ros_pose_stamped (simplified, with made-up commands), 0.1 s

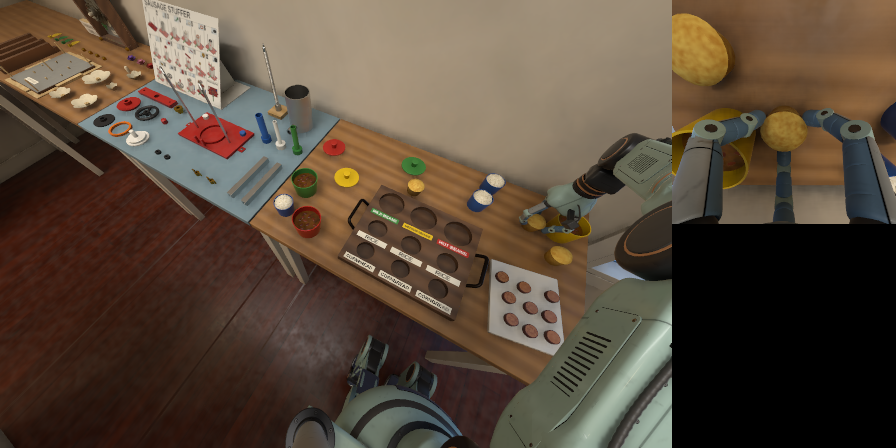R 613 -112 35, -1 0 -100, 51 86 -1, 48, tips 0 -32 147, 28 16 146, -28 16 146. Base. Camera 33 242 613, 42 24 -88, 50 -87 0
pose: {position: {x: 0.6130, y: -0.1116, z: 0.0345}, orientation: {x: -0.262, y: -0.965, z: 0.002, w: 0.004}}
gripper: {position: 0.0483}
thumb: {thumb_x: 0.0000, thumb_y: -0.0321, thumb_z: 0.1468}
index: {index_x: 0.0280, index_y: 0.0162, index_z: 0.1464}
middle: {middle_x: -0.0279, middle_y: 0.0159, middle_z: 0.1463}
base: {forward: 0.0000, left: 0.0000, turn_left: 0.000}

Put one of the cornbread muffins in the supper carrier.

pose: {position: {x: 0.6122, y: -0.1110, z: 0.0562}, orientation: {x: -0.262, y: -0.965, z: 0.002, w: 0.004}}
gripper: {position: 0.0331}
thumb: {thumb_x: 0.0000, thumb_y: -0.0277, thumb_z: 0.1459}
index: {index_x: 0.0223, index_y: 0.0124, index_z: 0.1455}
middle: {middle_x: -0.0219, middle_y: 0.0130, middle_z: 0.1453}
base: {forward: -0.0002, left: -0.0002, turn_left: 0.000}
